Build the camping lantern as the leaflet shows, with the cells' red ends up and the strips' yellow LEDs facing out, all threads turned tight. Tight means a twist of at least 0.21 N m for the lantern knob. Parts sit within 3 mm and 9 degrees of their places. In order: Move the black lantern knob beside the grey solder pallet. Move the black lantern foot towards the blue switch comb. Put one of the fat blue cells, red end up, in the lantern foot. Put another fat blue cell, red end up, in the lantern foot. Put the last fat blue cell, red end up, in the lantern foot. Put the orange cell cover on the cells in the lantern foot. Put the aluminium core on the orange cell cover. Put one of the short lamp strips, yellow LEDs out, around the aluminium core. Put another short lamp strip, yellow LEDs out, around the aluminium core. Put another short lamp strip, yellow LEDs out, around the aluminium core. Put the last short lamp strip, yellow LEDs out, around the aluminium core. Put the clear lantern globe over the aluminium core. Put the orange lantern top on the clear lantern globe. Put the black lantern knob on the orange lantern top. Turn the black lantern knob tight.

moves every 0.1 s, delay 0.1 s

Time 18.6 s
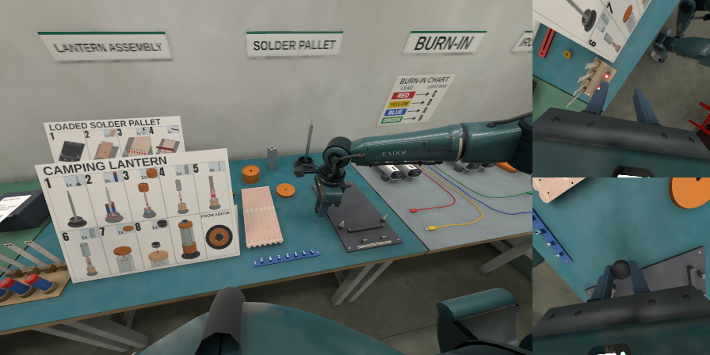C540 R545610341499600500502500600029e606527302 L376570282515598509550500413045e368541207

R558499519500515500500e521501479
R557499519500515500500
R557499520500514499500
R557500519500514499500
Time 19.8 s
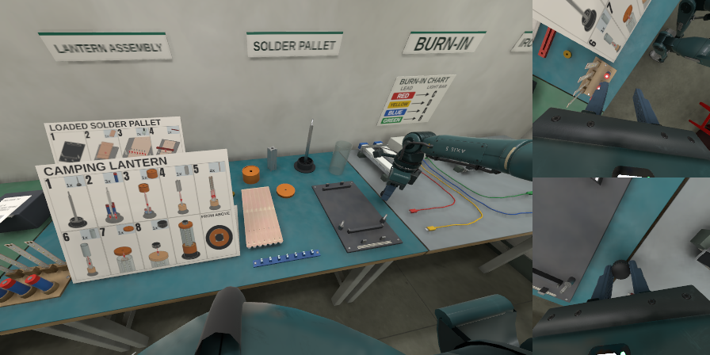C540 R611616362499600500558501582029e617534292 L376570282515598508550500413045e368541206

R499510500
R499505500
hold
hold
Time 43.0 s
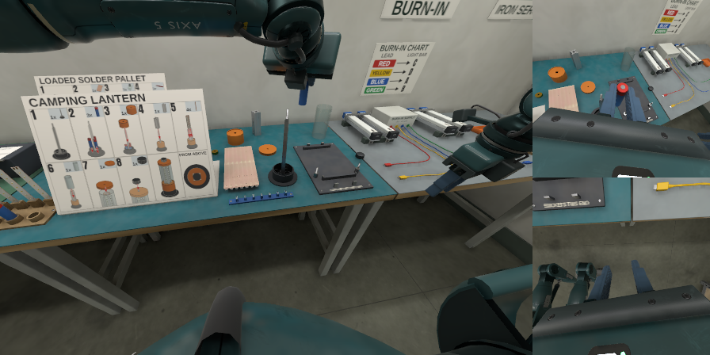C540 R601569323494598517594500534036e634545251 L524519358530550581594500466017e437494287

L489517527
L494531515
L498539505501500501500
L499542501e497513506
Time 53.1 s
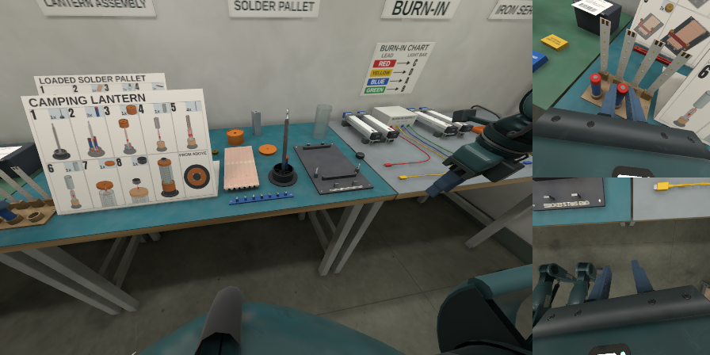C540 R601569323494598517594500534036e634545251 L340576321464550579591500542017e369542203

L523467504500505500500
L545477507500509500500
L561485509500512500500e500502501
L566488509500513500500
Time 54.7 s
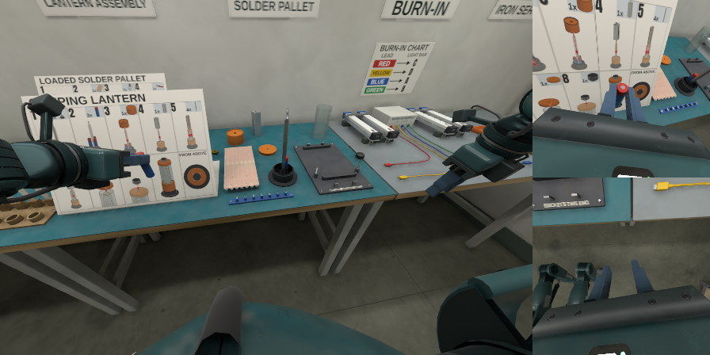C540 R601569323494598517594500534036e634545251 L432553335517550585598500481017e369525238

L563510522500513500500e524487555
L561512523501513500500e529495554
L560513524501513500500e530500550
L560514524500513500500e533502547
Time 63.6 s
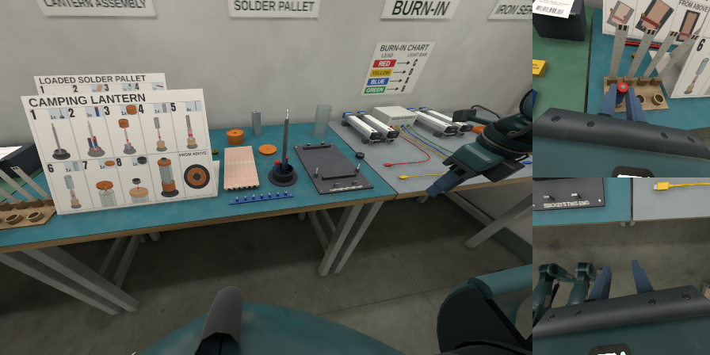C540 R601569323494598517594500534036e634545251 L328579319508550586600500491017e368540211

L503470500
L510467502
L530477505
L550491508500499500500
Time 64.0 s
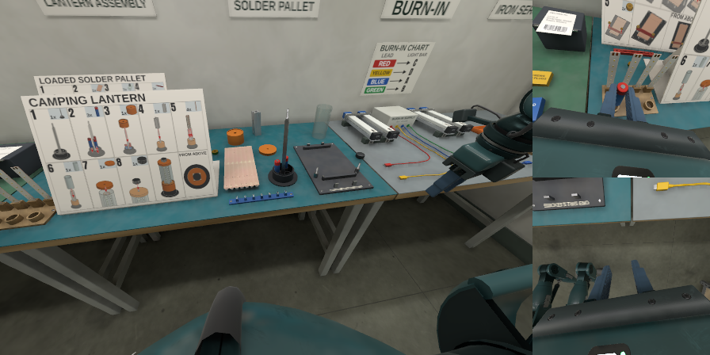C540 R601569323494598517594500534036e634545251 L329570319508550586600500491017e368541209

L560498509
L562499510500499500500
L562500510500499500500
L563500510500499499500
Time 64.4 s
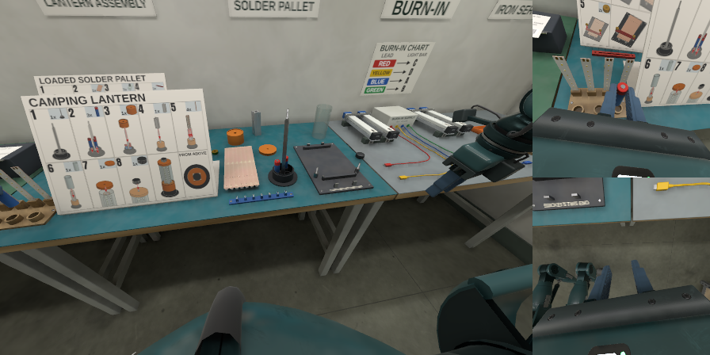C540 R601569323494598517594500534036e634545251 L353565323506550586600501493017e370544203

L563500509500499499500
L562500510500499500500
L561500510500498500500
L562499510
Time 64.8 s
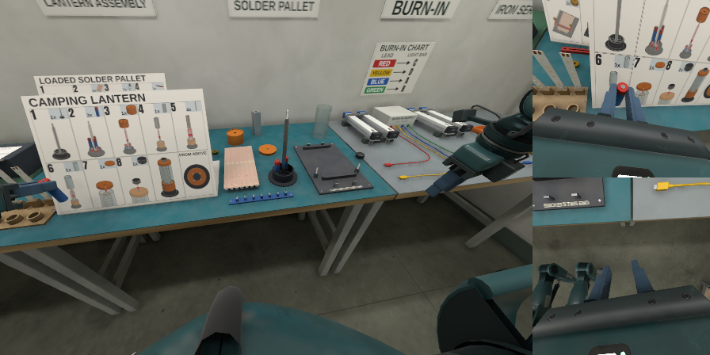C540 R601569323494598517594500534036e634545251 L380566327504550586600501495017e369542204

L562500509500499499500
L561500509500499499500
L561500510500498500500e498477550
L561499510500498500500
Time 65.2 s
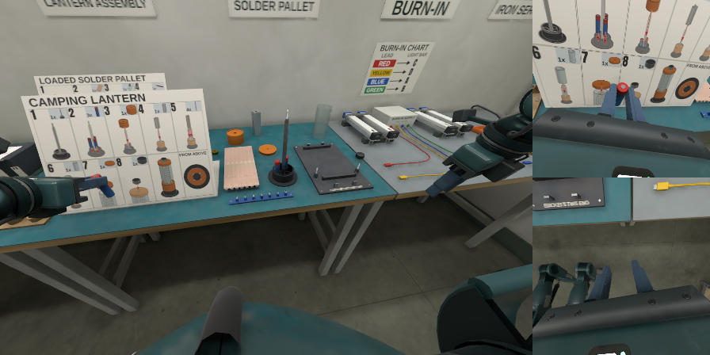C540 R601569323494598517594500534036e634545251 L403566330503550586600500496017e367536218

L561498510500498500500
L561500510
L561500510500498500500e527479573
L561500510e537480572
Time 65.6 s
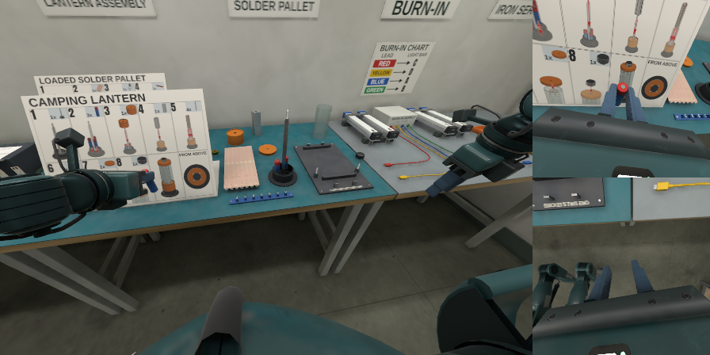C540 R601569323494598517594500534036e634545251 L433565334501550586600500499017e371526245

L562499510501499500500e544484568
L562500510500499500500e552483562
L562500510500499500500e557486555
L562499510500499500500e561494548
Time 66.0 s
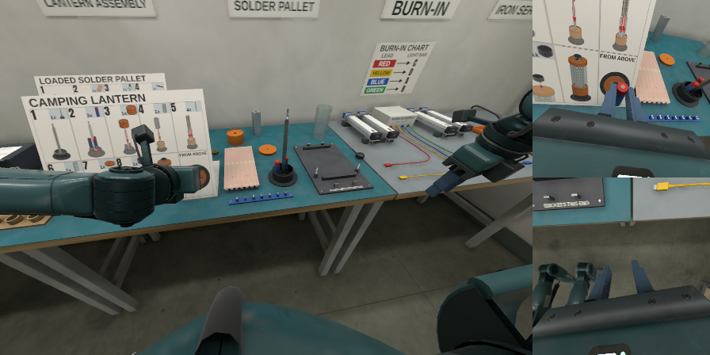C540 R601569323494598517594500534036e634545251 L459566338499550587600500501017e389518274

L562500509500499500500e561497540
L562500509500499500500
L562499509501499500500
L562499510501499500500
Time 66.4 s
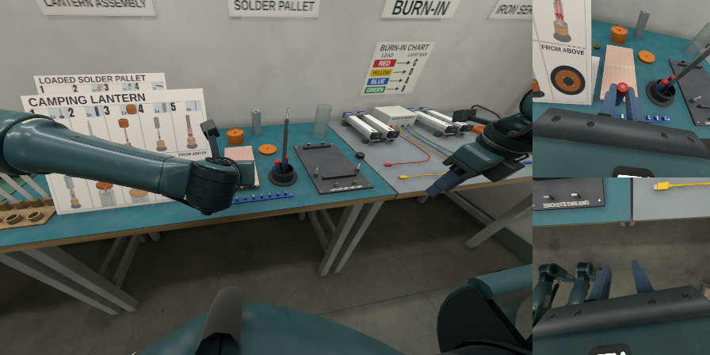C540 R601569323494598517594500534036e634545251 L486565342497550586600500504017e415516292

L562500510500499500500e563504514
L560500512500499500500
L551503521501499500500
L538507532501499500500
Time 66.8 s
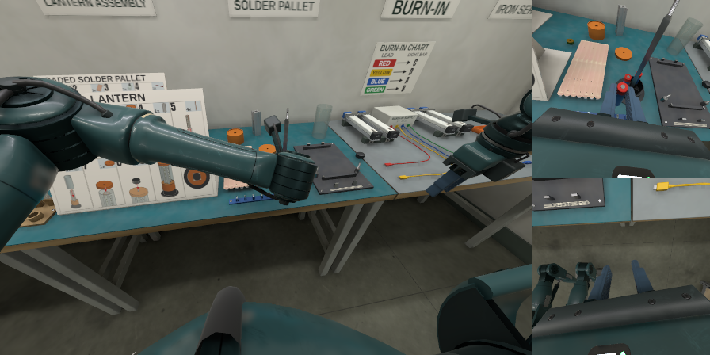C540 R601569323494598517594500534036e634545251 L512565346494550586600500506017e442519298

L519508533
L503507527
L497504516
L497502507500500500500
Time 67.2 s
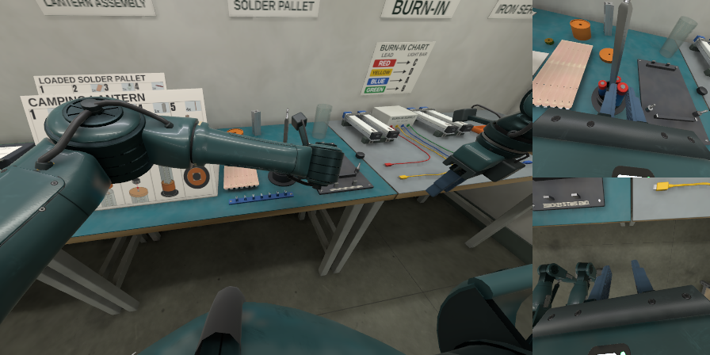C540 R601569323494598517594500534036e634545251 L523569358493550586600500508017e453524299

L499500501
hold
hold
hold
L499503501
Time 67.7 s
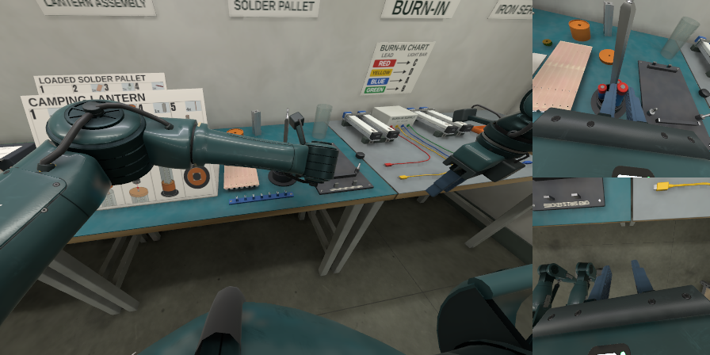C540 R601569323494598517594500534036e634545251 L522569360493550586600500508017e453524299

L498507502501500499500
L498508502
L499508501
L499508500
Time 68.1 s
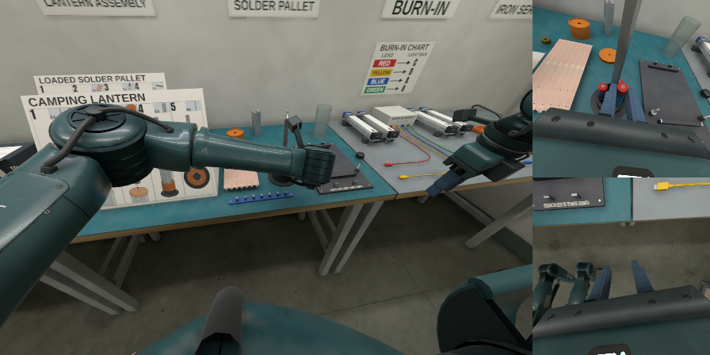C540 R601569323494598517594500534036e634545251 L521571360494549587600499508017e453526299

L500509500
L500511500
L500512499
L500513500
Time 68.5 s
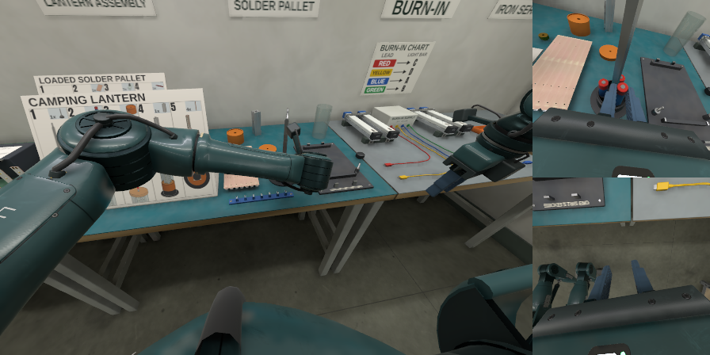C540 R601569323494598517594500534036e634545251 L521575360494549587600499508017e453528300

L500512500
L500507500
hold
hold
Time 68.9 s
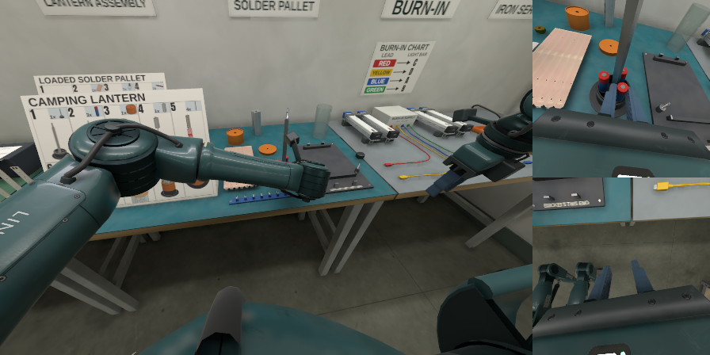C540 R601569323494598517594500534036e634545251 L521580360494549587600499508017e453530300

L500501500
L500502500
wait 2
L500502500499500500510
hold
L500501500500500500500
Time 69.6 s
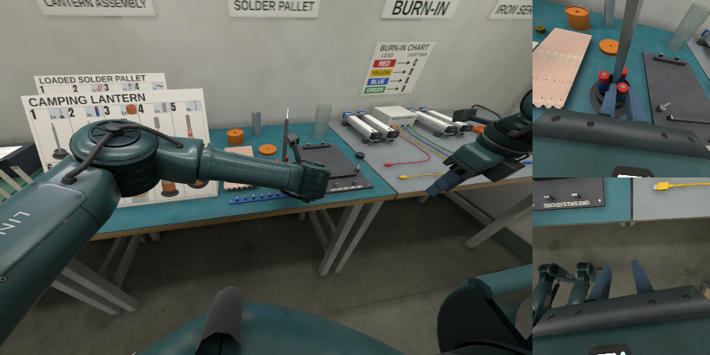C540 R601569323494598517594500534036e634545251 L521580360494550587600499508021e453531300

L500500500
L500498494e500493499
L501492484e499489499
L499487472499500501500
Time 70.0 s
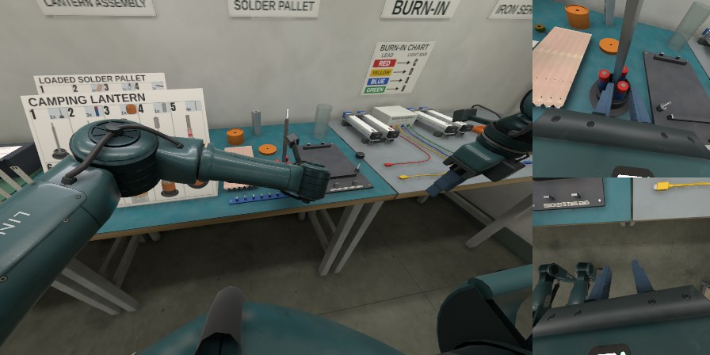C540 R601569323494598517594500534036e634545251 L521580360494550587600499508027e453530300

L494485464497500500500
L480488464493500500500
L459494469488500499500
L444499472485500499500
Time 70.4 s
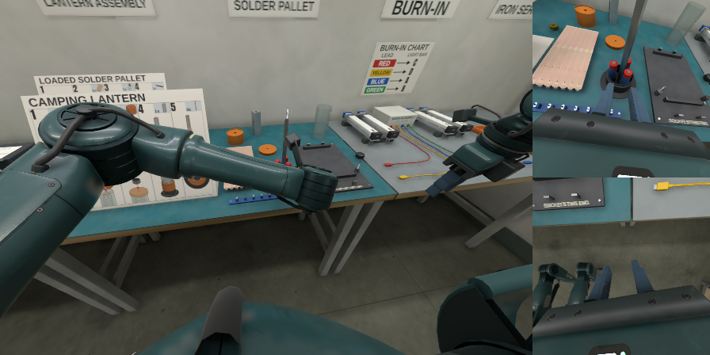C540 R601569323494598517594500534036e634545251 L519575347494552585600500507027e448524299

L440500473483500499500
L440500472483501499500e435494483
L440500472483501499500e435493476
L440500472483500499500e436495470
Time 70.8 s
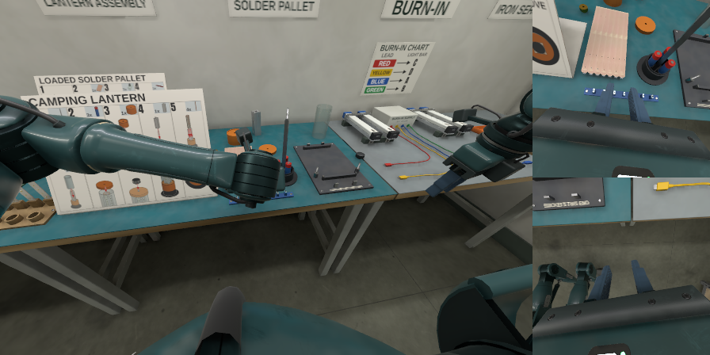C540 R601569323494598517594500534036e634545251 L493574334496571570600500506027e421522295

L440500472483500499500
L441499472484501499500
L441498472485501499500
L441498472487501499500
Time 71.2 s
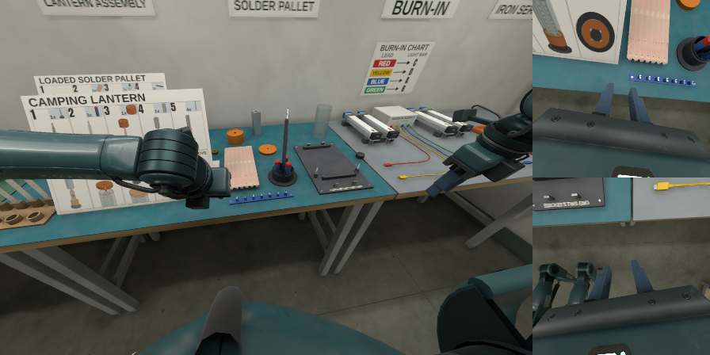C540 R601569323494598517594500534036e634545251 L468574323498585552600500505027e395521281

L441498473488501499500e455507443
L440498473489500500500e462508441
L440498473491500500500e469510438
L441498473492501500500e474513436
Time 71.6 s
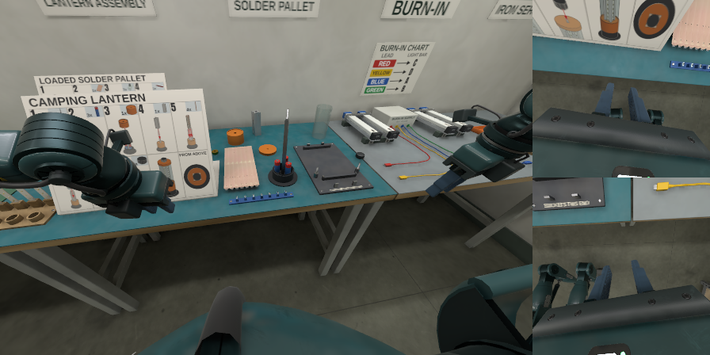C540 R601569323494598517594500534036e634545251 L443573312499593537600500504027e376524258

L441498473493501499500e481514435
L440497474494501500500
L440497475495501500500
L440497475495501500500
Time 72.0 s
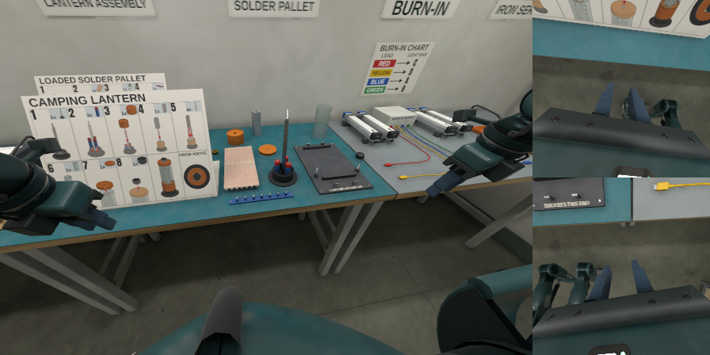C540 R601569323494598517594500534036e634545251 L421572302500596529600499502027e367530230

L441498474495501500500
L441498474496501500500
L442497476496501501500
L450497479496500501500
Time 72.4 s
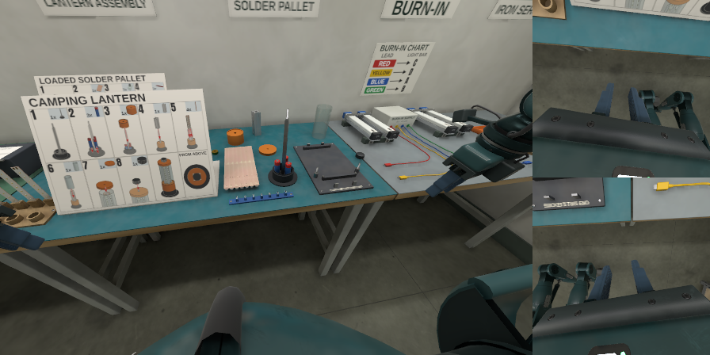C540 R601569323494598517594500534036e634545251 L395571292501598522600499500027e368537210

L463498484497500501500
L478499491
L490500496
hold
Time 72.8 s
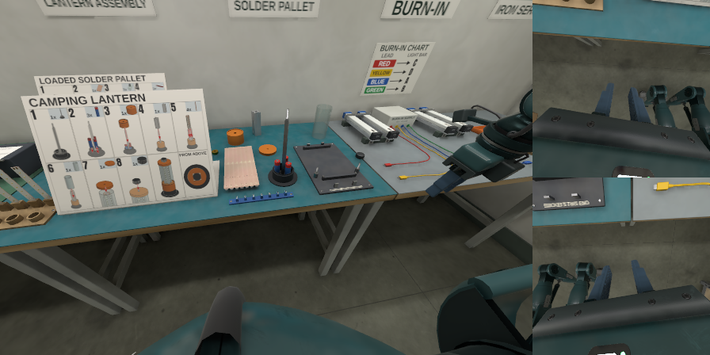C540 R601569323494598517594500534036e634545251 L376570283500598518600500500027e369539202

hold
hold
R500498500 L500498501
R500493500e500492501 L500493500e500495502
R500485500e500485501 L500485500e500489502
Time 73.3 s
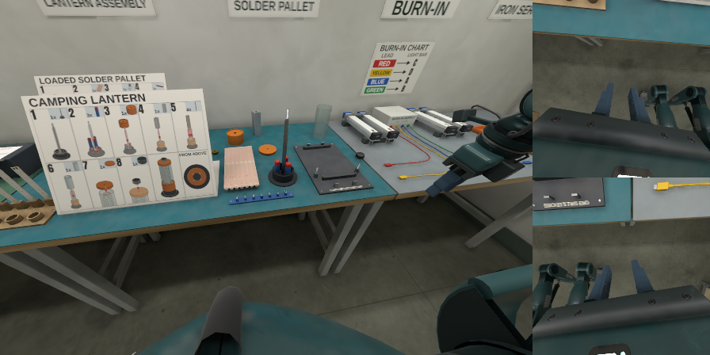C540 R601569323494598517594500534036e634545251 L375569283500598518600500500027e369539202

R500479500e500481502 L500478500e500483502
R500479500e500482501 L500479500e499482502
R500482500e500483501 L500483500e500484501
R500485500e499485501 L500485500e500485501
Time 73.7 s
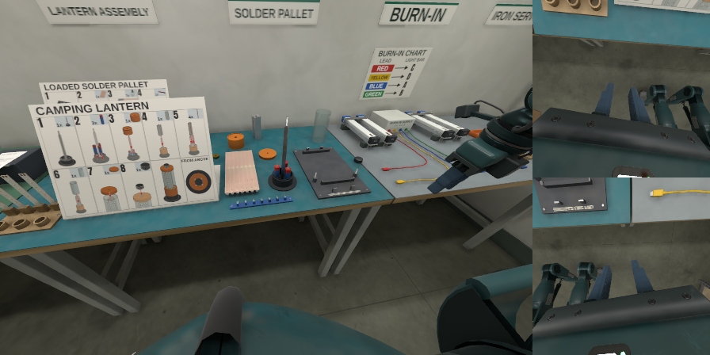C540 R601567323494598517594500534036e634543251 L375567283500598518600500500027e369538203

R500483500e500482500 L500483500e500482501
R500481500e500481500 L500481500e500481500
R500483499e500482500 L500482500e500482501
R500484500e500483500 L500484500e500483501
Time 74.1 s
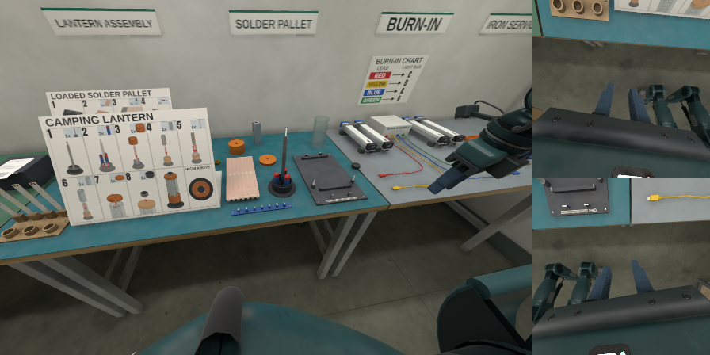C540 R601567323494598517594500534036e634543251 L375568283500598518600500500027e369538203

R500485500e500484500 L501485500e501483500
R500484500e500484500 L500484500e500483500
R500484500e500484500 L500484500e500484501
R500485500e500485500 L500485500e500485501
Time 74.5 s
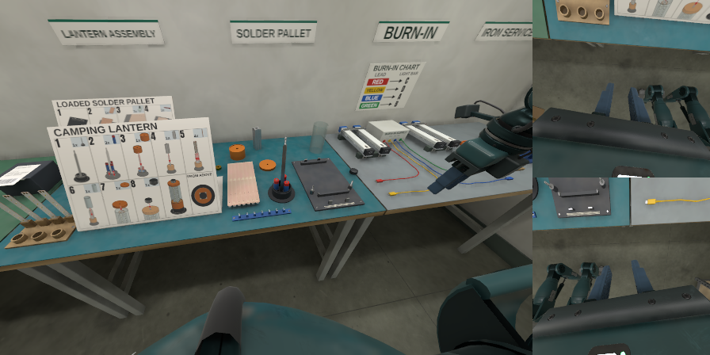C540 R601567323494598517594500534036e634543251 L375567283500598518600500500027e369538203

R500488500e500486500 L500488500e501485499
R500493500e500489498 L500493500e501487499
hold
hold
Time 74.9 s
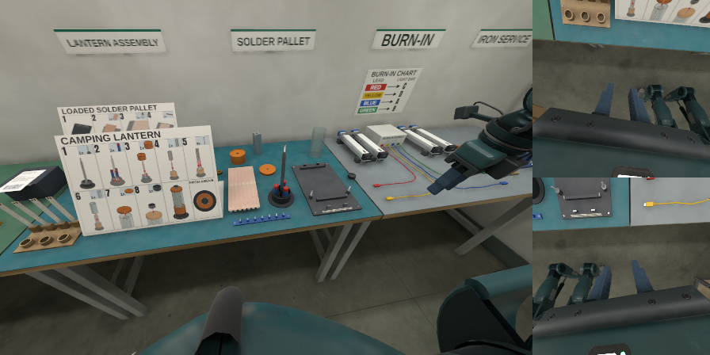C540 R601568323494598516594500534036e634544251 L375569283500598518600500500027e369539202

hold
hold
B501500500
B506501500
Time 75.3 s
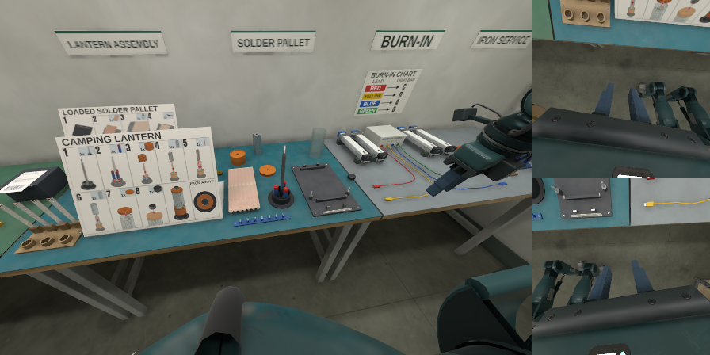C540 R601569323494598517594500534036e634545251 L375569283500598518600500500027e369539202

B516504500
B529507500
B542509499
B552511499
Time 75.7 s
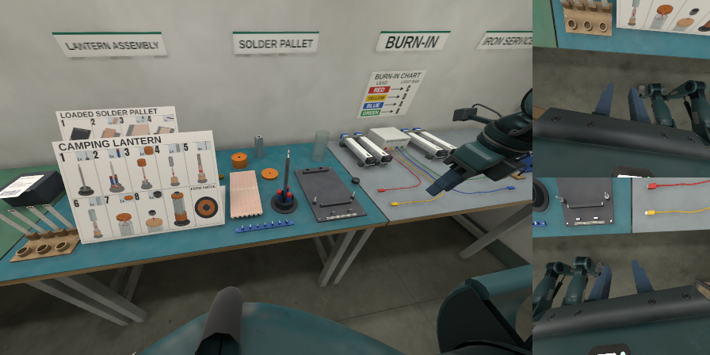C540 R601568323494598517594500534036e635545249 L375569283500598518600500500027e370539200

B558513499
B561514500
B562513499
B559512499
